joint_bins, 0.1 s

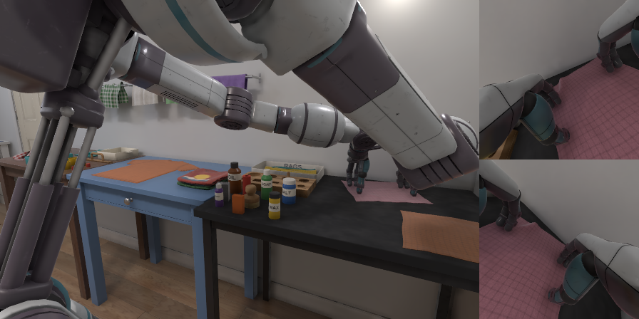R joints 71 27 -22 50 53 -60 -31, 941 -390 801, 0 0 -100, 91 41 0, 64, tips 21 15 153, 30 100 155, 6 100 154. L joints 90 -9 -85 47 29 -77 89, 866 -221 801, 1 0 -100, -92 -40 -1, 64, tips 21 -16 153, 30 -100 155, 5 -100 155. Torso joints 482. Base. Camera -199 -388 1120, 81 55 -21, 56 -83 -1

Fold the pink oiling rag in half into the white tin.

128 128 128 128 128 128 128 118 128 129 128 128 127 128 128 127 128 128 128 128 128 128 128 128 116 128 126 128 128 129 128 128 129 128 128 128 128 128
